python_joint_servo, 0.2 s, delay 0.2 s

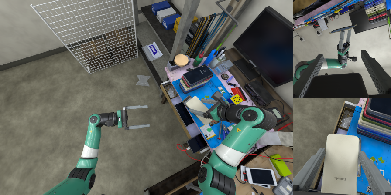R joints 9 38 87 -152 107 -54, 494 -167 127, 31 40 -86, 84 -54 5, 73. L joints 17 0 91 -87 82 -106, 358 58 125, 42 -91 5, 87 41 28, 80. Torso joints 202. Base. Camera 253 19 663, 34 12 -93, 34 -94 0
right.servo_j([0.153, 0.661, 1.523, -2.661, 1.875, -0.943])
right.gripper.move(0.073)
left.servo_j([0.300, -0.004, 1.587, -1.523, 1.437, -1.849])
left.gripper.move(0.080)
torso.move(0.202)
base.move(0.000, 0.000, 0.000)

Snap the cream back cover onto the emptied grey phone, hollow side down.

right.servo_j([0.095, 0.524, 1.576, -2.689, 1.838, -0.939])
right.gripper.move(0.067)
left.servo_j([0.298, -0.004, 1.585, -1.523, 1.435, -1.850])
